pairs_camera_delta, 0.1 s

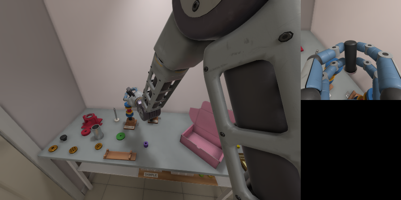R -123 -36 639, -47 -32 83, 72 -68 15, 18, tips 19 -17 146, 18 17 147, -18 16 146, -18 -18 146. Base. Camera 1360, 0 -85 -52

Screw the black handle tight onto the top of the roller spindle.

position x=-13 y=-4 z=+8 rotation rx=-3.0 ry=-6.7 rz=+13.5 grip=-15 thumb thumb_x=+0 thumb_y=+22 thumb_z=-11 index index_x=+0 index_y=-33 index_z=-17 middle middle_x=+0 middle_y=-31 middle_z=-17 ring ring_x=+0 ring_y=+31 ring_z=-15
